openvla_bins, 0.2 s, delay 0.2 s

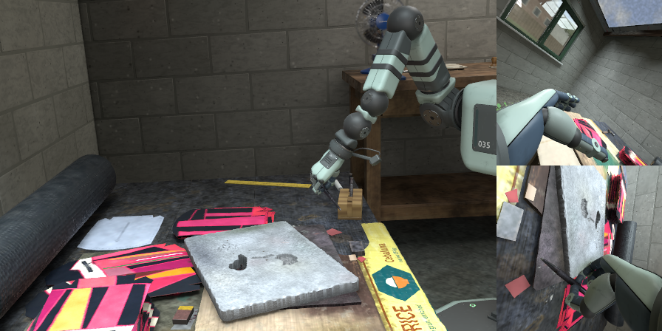R 199 68 1474, -6 68 73, -79 42 -45, 1, tips 16 28 91, 16 45 93, 5 38 52, -9 36 47. L 566 53 798, -98 1 20, 20 -14 97, 81, tips 13 10 103, 18 -89 104, 3 -89 105, -11 -90 102. Camera 596, -6 -96 -26

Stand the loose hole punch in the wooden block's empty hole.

139 117 145 148 139 144 2 128 128 128 128 128 128 128 128 128 128 128 128 128 128 128 128 128 128 255 128 128 128 128 128 128 128 128 128 128 128 128
